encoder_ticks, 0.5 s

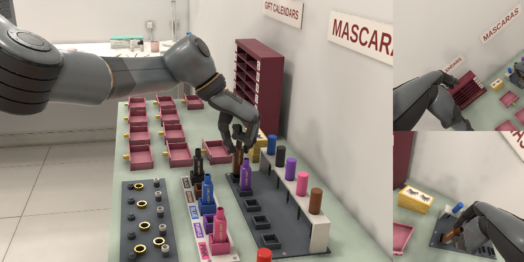R joints 46 51 -66 101 26 -72 84, 626 -169 82, 0 -1 -100, 96 -28 0, 5, tips 16 31 123, 25 60 125, 6 44 67, -13 40 60. L joints 67 61 -41 126 63 -98 70, 544 114 392, 0 0 -100, -100 0 0, 96, tips 17 13 122, 29 -106 123, 6 -107 125, -18 -107 121. Torso joints 713. Base. Camera 442 -925 448, 11 91 -39, 99 -12 0
2574,2630,1299,3203,2347,1231,3004,5,16,31,123,25,60,125,6,44,67,-13,40,60,2811,2748,1581,3486,2767,930,2842,96,17,13,122,29,-106,123,6,-107,125,-18,-107,121,713,0,0,2048

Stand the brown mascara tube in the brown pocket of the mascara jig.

2486,2783,1331,3390,2334,1224,3038,0,18,41,120,24,51,121,6,45,63,-13,41,57,2809,2748,1581,3486,2766,931,2842,96,17,13,122,29,-106,123,6,-107,125,-18,-107,121,714,0,0,2048
